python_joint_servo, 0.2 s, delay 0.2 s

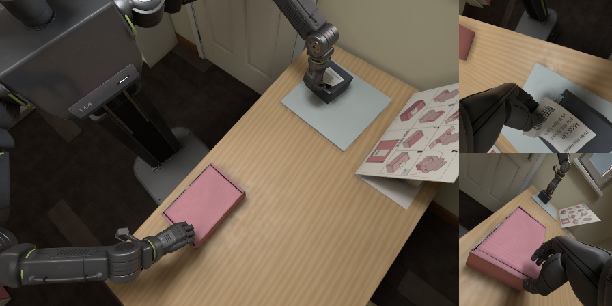R joints 61 47 -82 96 94 -50 -47, 481 -114 903, 2 0 -100, 9 100 0, 34, tips 12 16 104, 18 63 106, 3 62 105, -10 63 102, -23 65 92. L joints 58 85 -84 83 89 -55 -105, 410 587 898, 27 60 -75, 10 76 64, 0, tips 13 -36 104, 18 -45 105, 3 -46 104, -11 -41 102, -23 -43 92. Torso joints 793. Base. Camera 651 18 1669, -31 18 -93, 67 74 -8
right.servo_j([1.070, 0.816, -1.432, 1.679, 1.649, -0.866, -0.812])
right.gripper.move(0.034)
right.move_thumb(0.012, 0.016, 0.104)
right.move_index(0.018, 0.063, 0.106)
right.move_middle(0.003, 0.062, 0.105)
right.move_ring(-0.010, 0.063, 0.102)
right.move_little(-0.023, 0.065, 0.092)
left.servo_j([1.011, 1.477, -1.466, 1.450, 1.552, -0.954, -1.835])
left.gripper.move(0.000)
left.move_thumb(0.013, -0.036, 0.104)
left.move_index(0.018, -0.045, 0.105)
left.move_middle(0.003, -0.046, 0.104)
left.move_ring(-0.011, -0.041, 0.102)
left.move_little(-0.023, -0.043, 0.092)
torso.move(0.793)
base.move(0.000, 0.000, 0.000)

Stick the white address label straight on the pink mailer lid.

right.servo_j([1.070, 0.815, -1.432, 1.677, 1.650, -0.867, -0.813])
right.move_index(0.018, 0.063, 0.105)
left.servo_j([1.118, 1.538, -1.336, 1.541, 1.690, -1.269, -2.028])
left.move_thumb(0.014, -0.045, 0.100)
left.move_index(0.017, -0.041, 0.104)
left.move_middle(0.004, -0.042, 0.104)
